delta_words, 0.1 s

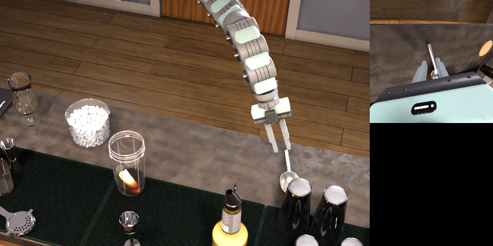R 280 1293 1220, 30 89 -35, 94 -33 -3, 28. Base. Camera 1361, -1 70 72, 100 1 0

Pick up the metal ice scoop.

R right 11 down 19 near 14 tipnear 1 ccw 2 B500500500
